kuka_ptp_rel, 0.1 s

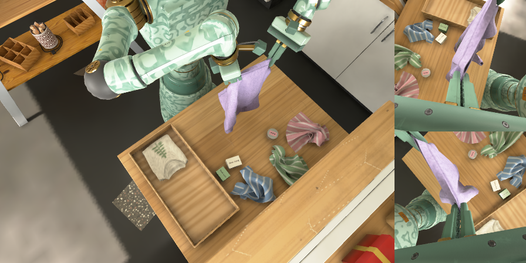R joints 116 40 -81 108 -105 107 -26, 452 -112 414, 11 27 -96, 89 -45 -3, 4. L joints 102 36 -73 106 -103 90 -38, 467 39 384, 7 -52 -85, -99 -11 -1, 3. Torso joints 306. Base. Camera 699 -430 1011, -28 20 -94, 61 79 -1

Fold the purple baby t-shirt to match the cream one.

R: PTP_REL {A1 -0.58, A2 0.53, A3 0.09, A4 -0.16, A5 0.83, A6 -0.55, A7 -4.12}
R: GRIP(1.0)
L: PTP_REL {A1 1.32, A2 -0.78, A3 -0.78, A4 -0.88, A5 0.16, A6 1.70, A7 -1.26}
L: GRIP(3.2)
